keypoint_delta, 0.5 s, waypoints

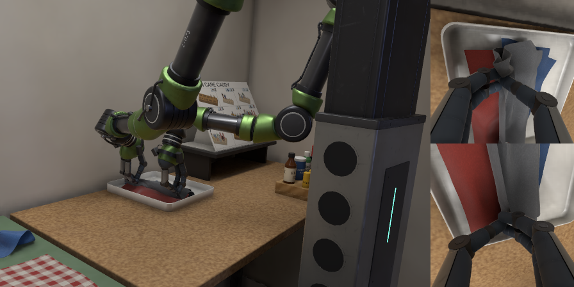R -105 377 1158, 14 97 18, 59 -23 77, 0, tips 0 -3 141, 12 3 143, -12 6 145. L -251 378 1256, 7 96 26, 59 -25 77, 0, tips 0 5 142, 12 -6 145, -12 -7 145. Base. Camera 1226, 1 19 98, 100 -6 0

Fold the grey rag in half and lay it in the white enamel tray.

R503496504496500495502499502t500511494i500493497m500487494 L504496505497501498497500498t500486493i500512495m500512495 B500500500
